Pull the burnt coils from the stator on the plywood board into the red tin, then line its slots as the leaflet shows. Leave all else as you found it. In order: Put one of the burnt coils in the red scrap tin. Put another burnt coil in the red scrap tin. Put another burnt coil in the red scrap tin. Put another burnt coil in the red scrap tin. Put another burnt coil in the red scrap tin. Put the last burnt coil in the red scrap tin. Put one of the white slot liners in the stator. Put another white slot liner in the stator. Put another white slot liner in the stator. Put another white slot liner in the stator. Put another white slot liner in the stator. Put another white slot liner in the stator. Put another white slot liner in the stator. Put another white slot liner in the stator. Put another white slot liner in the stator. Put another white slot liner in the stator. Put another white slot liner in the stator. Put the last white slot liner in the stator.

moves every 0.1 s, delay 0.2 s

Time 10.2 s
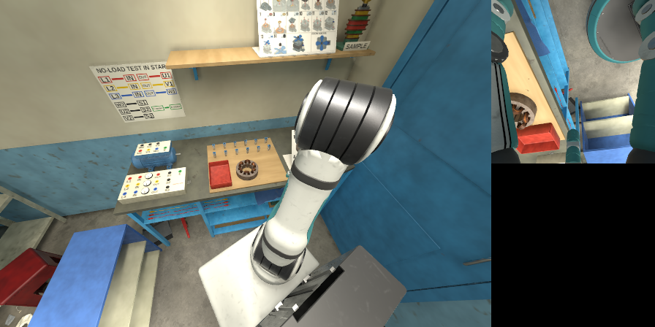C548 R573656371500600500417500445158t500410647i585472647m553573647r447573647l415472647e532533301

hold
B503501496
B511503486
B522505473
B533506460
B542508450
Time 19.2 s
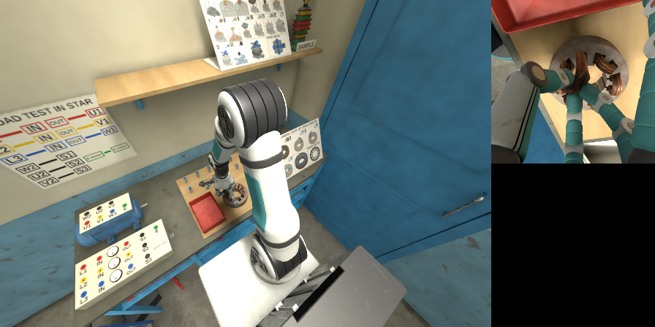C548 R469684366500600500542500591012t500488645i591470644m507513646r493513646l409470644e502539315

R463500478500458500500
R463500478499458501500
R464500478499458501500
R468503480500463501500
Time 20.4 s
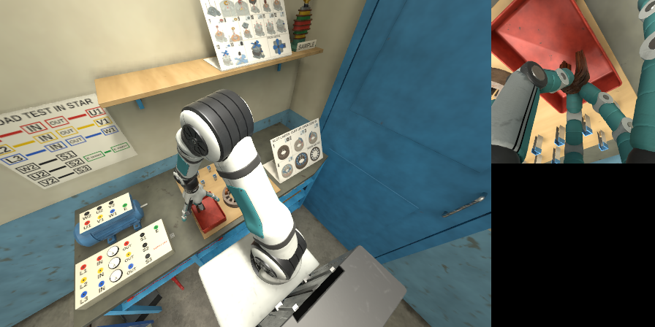C548 R442688350500600500442500582012t500487645i589471645m508512646r493513646l411471645e489542312

R502516500
R501524500
R501525500
R501521500m490475482r511474481
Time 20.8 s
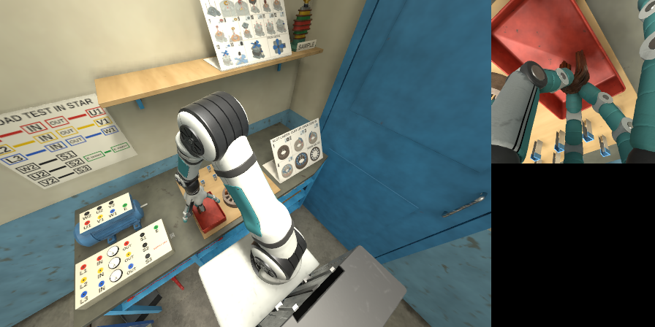C548 R443694350500600500443500582012t500487646i589471645m507512646r492512646l411471645e485546315

R502513500
R502505499
hold
hold
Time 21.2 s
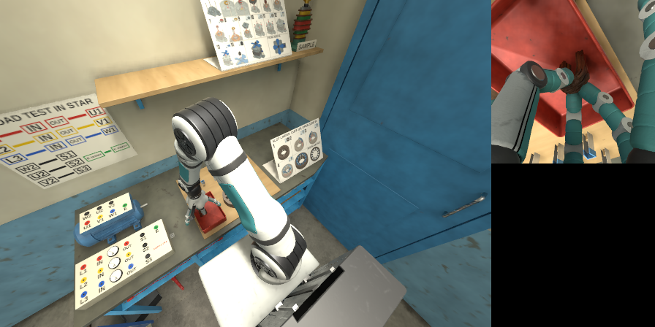C548 R443701350500600500443500582012t500487646i589471645m508512646r492512646l411471645e481549318

Rt500529477m491475482r510474481
Rt500519488m493485491r507485490
R501500500t500503499m499497499r501497499
Rt500499500m500501500r500501500
R502500500
R502500500t500500499m501500500r499500500
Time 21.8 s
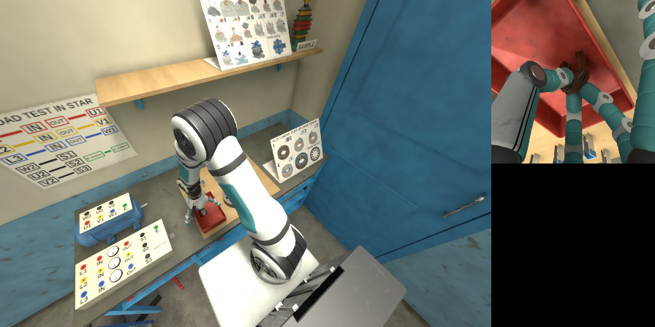C548 R443701350500600500443500582014t500485647i589471645m508513646r492513646l411471645e481549318

Rt500500499m501500499r499500499
R501498499t500497499m503503499r497503499
R501492499t500492499i511496494m506507499r494507499l489497494
R504486502500498500500t500489499i515495491m507508500r493507500l487496492
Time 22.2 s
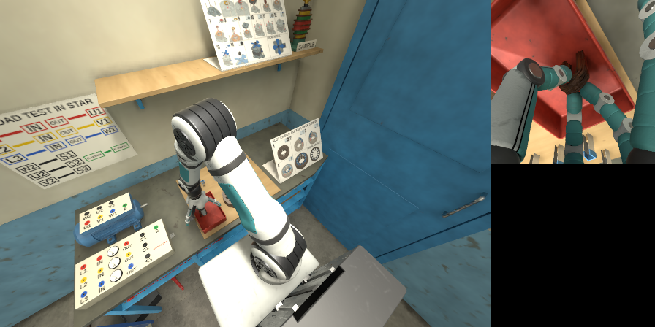C548 R443701350500600500443500582017t500484646i589471645m509514646r491514646l411471645e481549318

R510482509500494500500t500493501i515495491m505505501r495505501l487496492
R519484518500488500500i512496491l488496491
R529490529500480500500i509497492l488496491
R536496536500475500500i505498496
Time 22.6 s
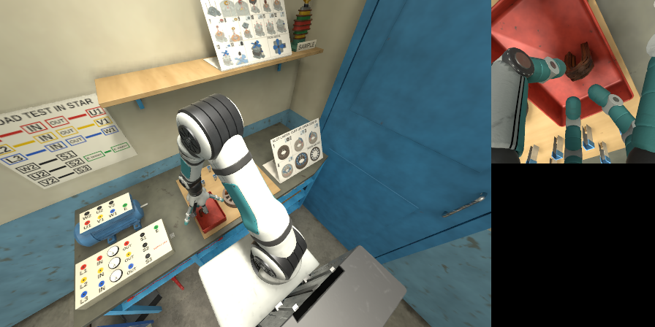C548 R447695354500600500435500576036t500474646i606466636m515521646r485521646l397467637e486546317

R538499539500473500500i506498495l494498495
R538500539501473500500
R538500538501473500500
R535501534501475499500i502499498
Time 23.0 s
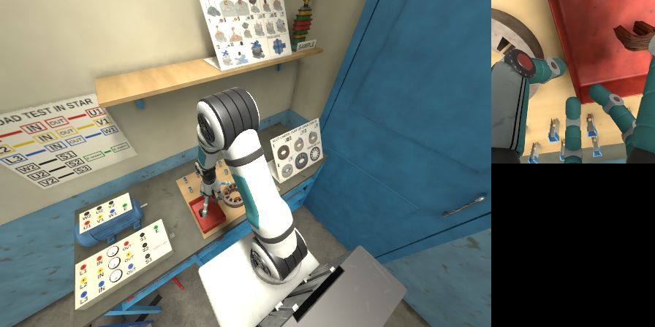C548 R461694370499600499411499546036t500474647i611464631m515521646r485521646l387464629e494546324

R526505525501482499500
R516507515500489499500
R507504506i501500499
R502500501501499500500
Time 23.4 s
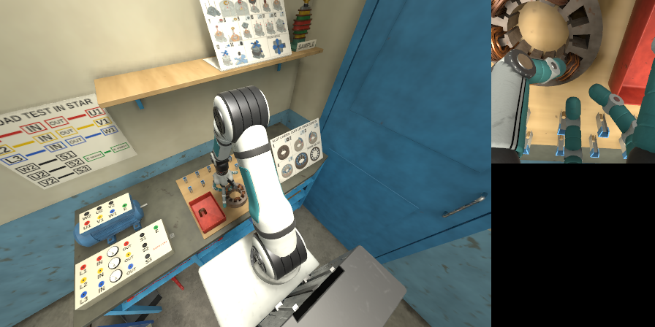C548 R472696380499600499402500521036t500474647i612463630m515521646r485521646l387464629e498548329

hold
Ri502500498
hold
R501500500t500501500i502499498
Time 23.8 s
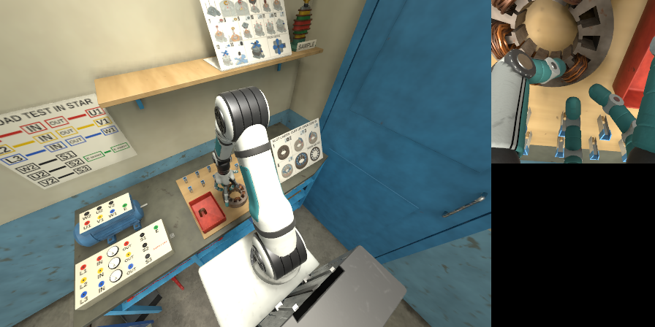C548 R473696381500600500402500519036t500474647i611464631m515521646r485521646l387464629e498549331

R501508500t500505500m498497500r502497500
R501518500
R501516499t500505500m497496500r503496500
Rt500505500m497496500r503496500
Rt500505500m497496500r503496500
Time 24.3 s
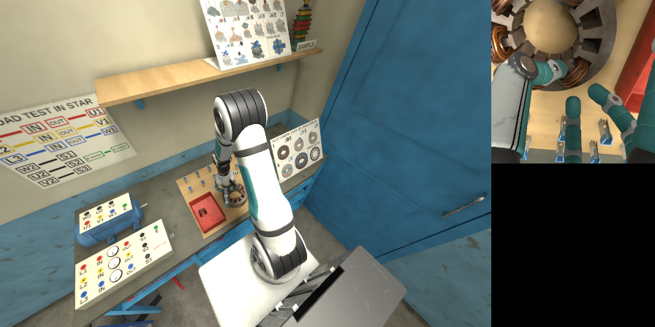C548 R473702381500600500402500519030t500478647i612463630m514519646r486519646l387464629e497552335

Rt500505500m497496500r503496500
Rt500505500m497496500r503496500
R501500500t500505500m499498500r500499500
Rt500502500r501499500
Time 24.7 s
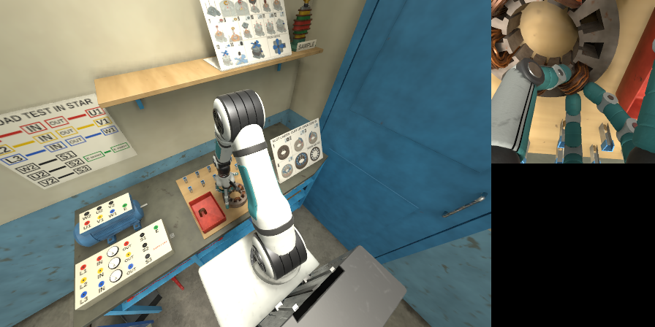C548 R473702381500600500402500519021t500483647i612463629m511516647r489516647l387464629e497552334

Rt500510494i499500501m494492495r506492495l501500501
Rt500521485i497501503m488483487r512483487l504501503
Rt500530476i494502506m483476480r517475480l507502506
Rt500528477i492503507r515476481
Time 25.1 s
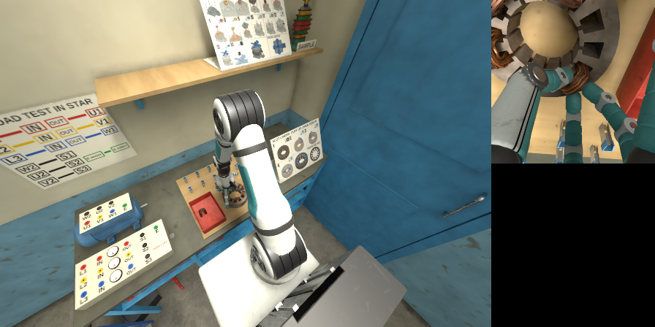C548 R473702381500600500402500519016t500487647i612463630m510514647r491514647l387464630e497552335

R501495500i493503506m486477482l506502505
R501491500i494502505l506502505
R501487500t500527479i495502504l506502505
R501485499m488477483l506502504
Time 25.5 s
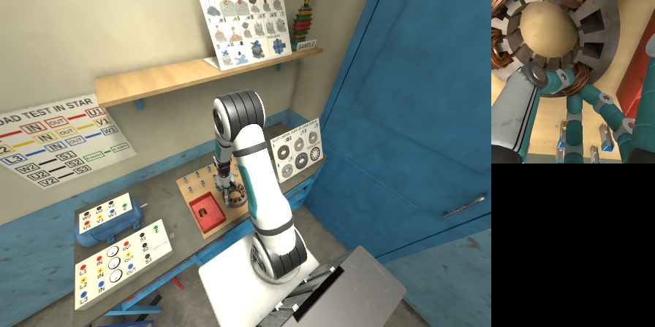C548 R473701381500600500402500519013t500488645i604466637m507514645r492513646l396466637e497551334

R501477499
R500468499
R490466494500506500500m488476482r513476482l504501502
R477469487500514500500i499500500l505501503
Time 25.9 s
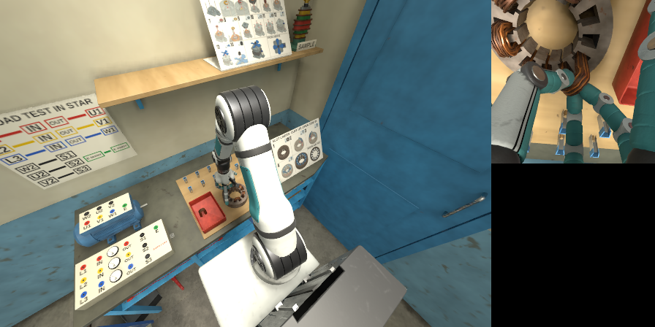C548 R473692381500600500402500519013t500488645i600468640m507513645r492513646l402468641e500546328

R465480481500520500500
R458492477499524500500r512476482l504501502
R455499475499526500500i496501502l502501501
R455500475500527500500i494502503m489476483
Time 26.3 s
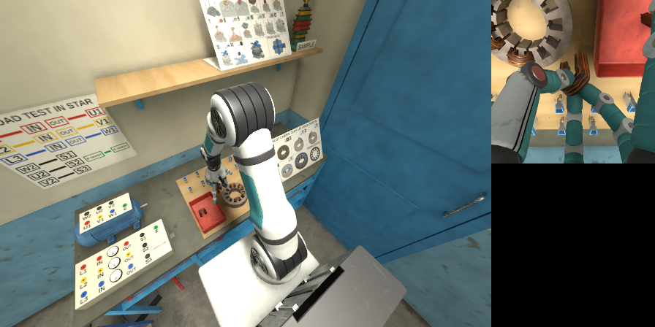C548 R459683374500600500411500545012t500488645i599468640m507513645r492513646l406469643e497543320

R456500475500527501500r512475482l502501501
R458501476500526501500i495502503
R469507482499519501500i495502502
R483513490499511501500
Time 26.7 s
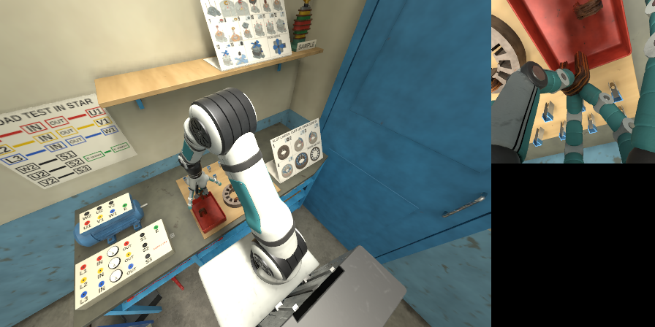C548 R442683365501600500431500573012t500488645i594470643m508513645r492513646l408470644e491544317

R495511496
R500504499500501501500
Rm490475483r511475482l501500500
hold
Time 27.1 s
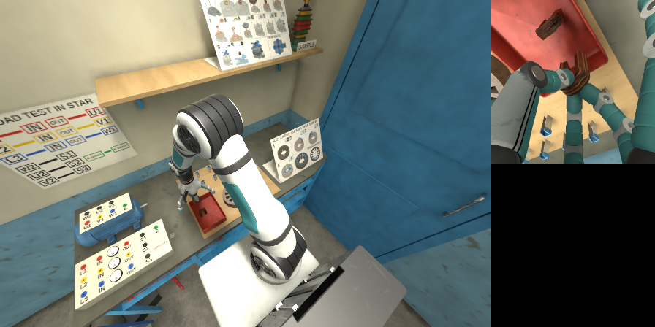C548 R435688361500600500442501582012t500488645i589471645m508513645r492513646l409470645e484547317

hold
R501504500
R501511500
R501520499
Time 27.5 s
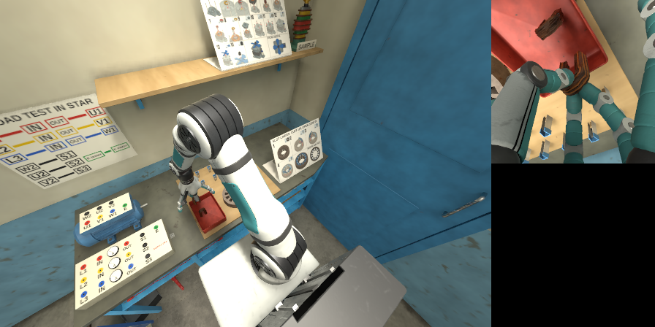C548 R435688361500600500442500582012t500488645i589471645m508513645r492513646l410471645e484547318

R501526499
R502524499m491475482r510475482l501501500
R502517500
R502508500
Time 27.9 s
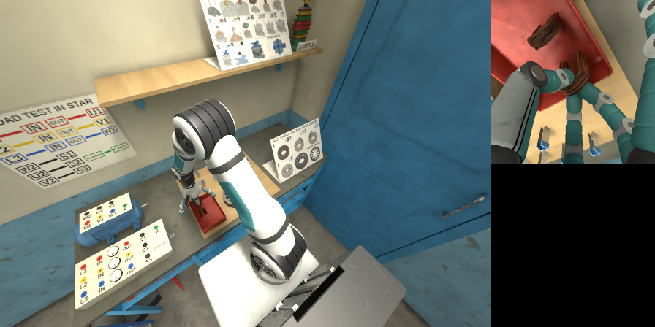C548 R435698361500600500442500582012t500487645i589471645m508513645r492513646l411471645e479553322

hold
hold
hold
hold
R501500500t500518489m493485491r507485491
